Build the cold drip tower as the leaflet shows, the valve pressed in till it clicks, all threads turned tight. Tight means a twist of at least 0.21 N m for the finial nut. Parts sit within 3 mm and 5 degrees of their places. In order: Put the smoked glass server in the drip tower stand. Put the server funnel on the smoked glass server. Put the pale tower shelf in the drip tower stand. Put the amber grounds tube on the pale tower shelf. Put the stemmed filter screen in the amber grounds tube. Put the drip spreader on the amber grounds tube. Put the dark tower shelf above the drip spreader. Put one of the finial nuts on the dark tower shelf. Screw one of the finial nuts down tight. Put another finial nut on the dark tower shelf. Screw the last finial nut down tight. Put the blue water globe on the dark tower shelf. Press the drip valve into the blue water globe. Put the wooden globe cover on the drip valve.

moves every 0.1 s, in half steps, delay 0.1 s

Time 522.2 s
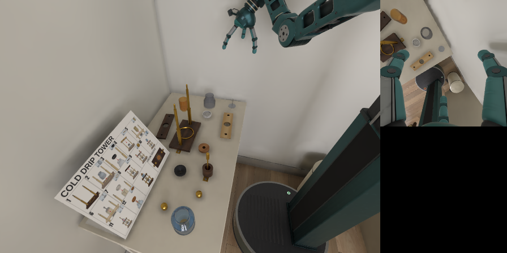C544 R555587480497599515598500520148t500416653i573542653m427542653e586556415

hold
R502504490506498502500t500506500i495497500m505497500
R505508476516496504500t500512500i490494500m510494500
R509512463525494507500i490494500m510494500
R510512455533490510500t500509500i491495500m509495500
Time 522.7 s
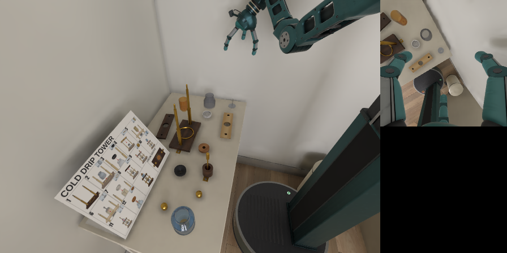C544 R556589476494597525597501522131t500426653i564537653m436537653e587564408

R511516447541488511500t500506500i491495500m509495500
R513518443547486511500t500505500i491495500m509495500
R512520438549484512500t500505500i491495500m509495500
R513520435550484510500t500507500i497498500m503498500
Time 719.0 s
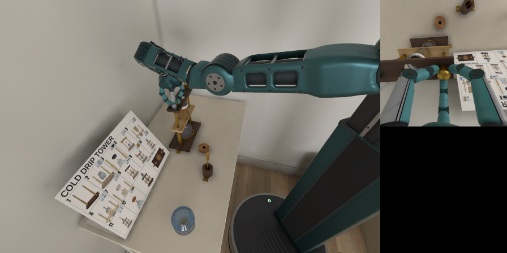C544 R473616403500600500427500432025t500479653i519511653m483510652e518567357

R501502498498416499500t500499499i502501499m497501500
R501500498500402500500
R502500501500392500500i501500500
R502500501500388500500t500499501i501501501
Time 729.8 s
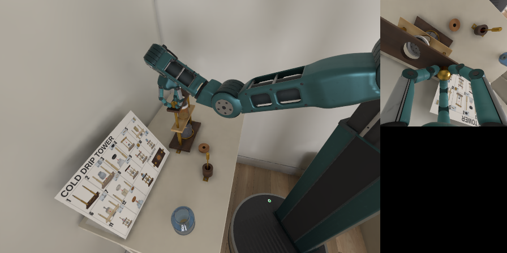C544 R473616403500600500455500411021t500481652i517510652m484509652e520573356

R499498497500574500500t500507497i490494495m511494495
R499498497500546500500t500502499i497499499m503499499
R499498497500510500500t500499500i501500500m499500500
R499500497500468500500t500499500i501501500m499501500
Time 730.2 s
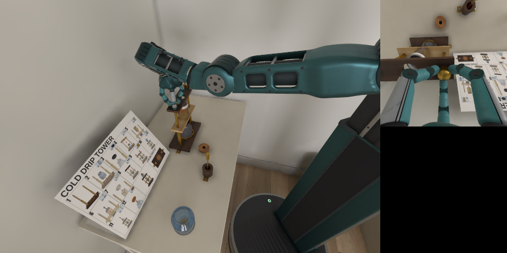C544 R473616403500600500422500438023t500481652i518510652m484509652e517562358

R499500497500436500500t500498500i502501500m498501500
R501500498500418500500t500498500i502501500m498501500
R500500500500406500500
R502500501500394500500
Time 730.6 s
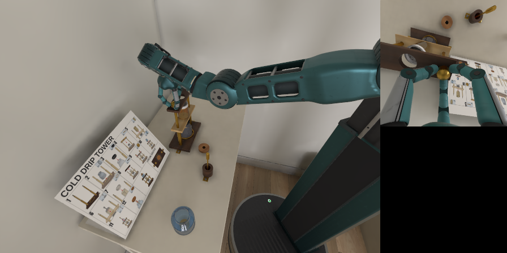C544 R473616402500600500458500409028t500478652i520512652m482510653e522577355

R502500501500390500500t500500499
R502502501502388501500t500504500i496498500m504498500
R502500501502390501500m505497500
R502500501500404500500
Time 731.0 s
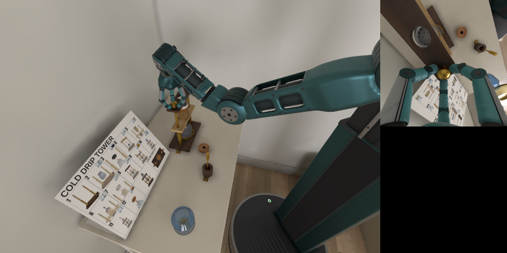C544 R473616402500600500536500407026t500479652i520511653m483510653e530589354

R501500503500444500500t500499500i501500500
R502500501500496500500t500504498i494496497m507496496
R502500501500554500500t500509496i488493494m513493493
R500500500500594500500t500513494i482490491m518490489
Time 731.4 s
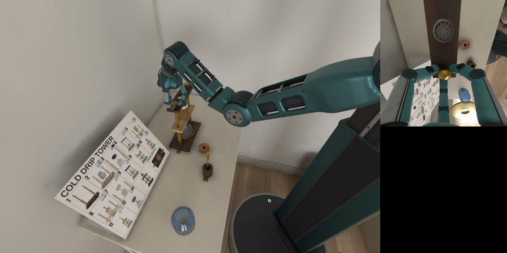C544 R473616402501600500560500420023t500480652i518511652m484509653e531589355

R500500500500610500500t500511495i485492492m515491491
R500500500500612500500t500512495i484491492m516490491
R501500498500612500500
R501498498500608500500
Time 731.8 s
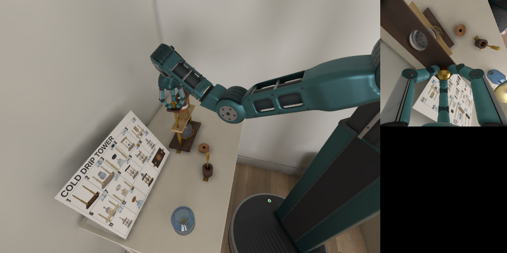C544 R473616403500600500485500401021t500481652i517510652m485509652e523579354

R501498498501596498500
R499498497501586498500
R499498497500562500500
R501498498500528500500
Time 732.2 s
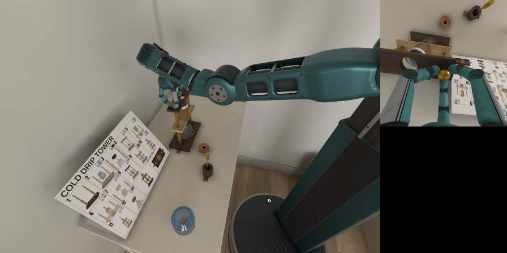C544 R473616403501600500426500432021t500481652i517510652m485509652e517562358

hold
R499498497500500500500
hold
Rt500511495m515491491
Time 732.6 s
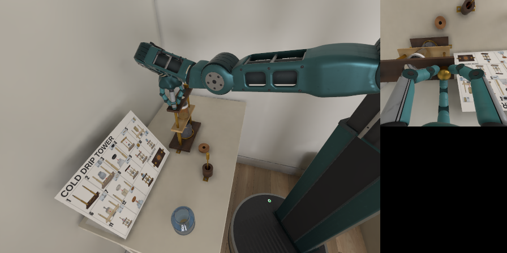C544 R473616403501600500422501437021t500481652i518510652m485509652e516561358

R499500497500502500500t500505498i492496497m508496497
Rt500499500i500500501m500500501
R499500497499484502500i501500500m499501500
R499500497499452502500t500499500i501501500
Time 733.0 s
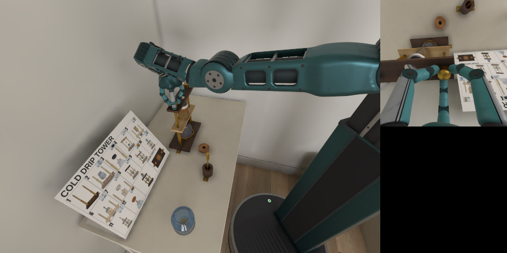C544 R473616403500600500424500435024t500479652i519511653m484509653e517562358

R501500498500430500500t500499499i502501499m498501499
R501500498500414500500t500498499i503502499m498501499
R500500500500400500500t500498500i502501500
R502502501500392500500t500498500i501500500
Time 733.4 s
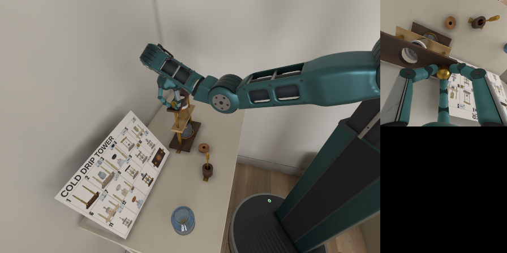C544 R473616402500600499475499403029t500477652i521512652m482511652e523579354

R502500501502390501500m501500500
R502500501502388501500t500504500i496498500m504498500
R502500501500390500500
R502500501500420500500i496498500m504498500
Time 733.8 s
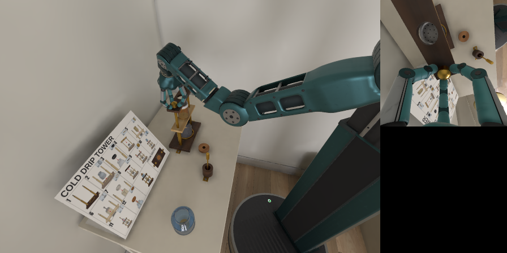C544 R473616402501600500552500415025t500479652i520511653m484509652e531589355

R501500503499462502500t500499500i501501500m502499500
R502500501500520500500t500503498i495497497m506497497
R502502501500574500500t500508496i488493494m512493493
R500500500500604500500t500513495i483490492m517490490
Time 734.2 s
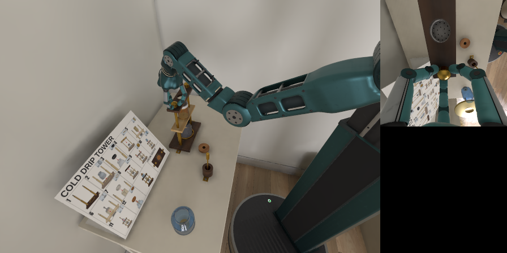C544 R473616402500600500546500411023t500480652i518510652m484509652e530589354

R500500500500612500500t500512495i485491493
R500500500500612500500
R500500500501612498500
R500498500501602498500
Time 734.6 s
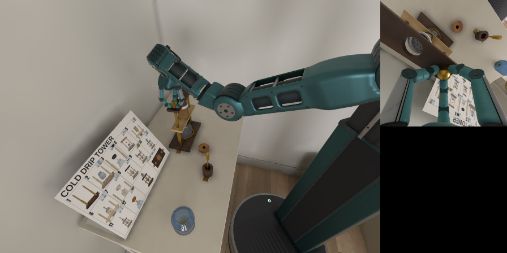C544 R473617403500600500467500406021t500481651i517510652m485509652e522578355

R498498499500588500500
R498500499500578500500t500509496i488493494m513493493
R501498498500552500500t500504499i495497498m505497498
Rt500499500i501500500m499500500
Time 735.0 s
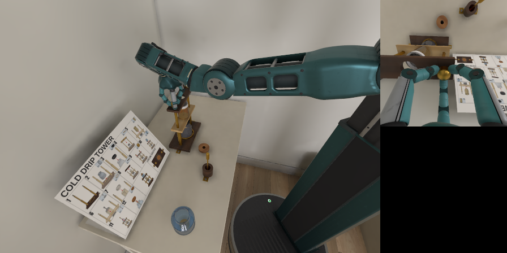C544 R473616403500600500423500436022t500480652i517510652m485509652e516562358

R498500499500478500500t500499500m499501500
R498500499500444500500t500498500i501501500m499501500
R501500498500424500500i501501500m498501500
R501500498500410500500t500499500
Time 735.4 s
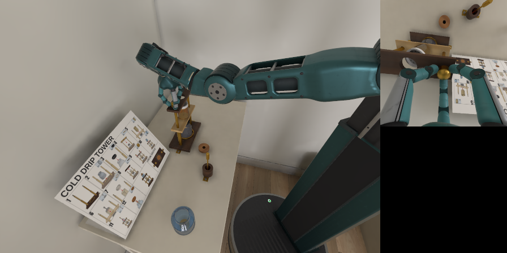C544 R473616402500600500446500416026t500478652i519511652m483510652e520572356

R503502499500396500500
R502502501500390500500
R502500501500390500500t500499500i498499500m502499500
R502500501500390500500i496498500m504498500
